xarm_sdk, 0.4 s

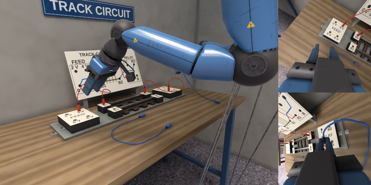R 581 -372 176, 62 36 -70, -2 -88 -47, 12. L 434 344 210, 61 22 -76, 34 -94 0, 38. Base. Camera -102 607 342, 72 -65 -26, -68 -74 -4
right.set_servo_cartesian([580.8, -372.0, 175.9, -145.8, -32.4, -21.1])
right.set_gripper_position(108)
left.set_servo_cartesian([434.3, 344.3, 209.5, 179.8, -40.2, 20.0])
left.set_gripper_position(344)
base.move(0.0, 0.0, 0.0)

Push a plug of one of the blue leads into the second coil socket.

right.set_servo_cartesian([657.8, -348.3, 146.8, -171.8, -54.2, 11.4])
right.set_gripper_position(0)
left.set_servo_cartesian([434.4, 344.5, 209.4, 179.7, -40.2, 20.0])
base.move(0.1, -0.1, 0.0)
